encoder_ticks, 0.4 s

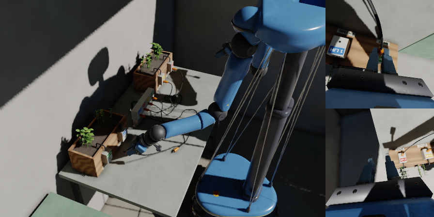R joints 54 -9 109 40 -78 -63, 412 -439 178, 70 9 -70, -13 99 0, 30. L joints 52 7 83 26 -57 -42, 465 578 124, 63 21 -75, -31 95 0, 14. Torso joints 816. Base. Camera -209 1413 1350, 37 -65 -66, -86 -50 1
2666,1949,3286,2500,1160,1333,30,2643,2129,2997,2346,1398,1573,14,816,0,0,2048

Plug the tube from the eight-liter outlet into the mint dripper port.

2666,1949,3286,2500,1160,1333,30,2636,2202,2885,2403,1377,1449,0,816,0,0,2048
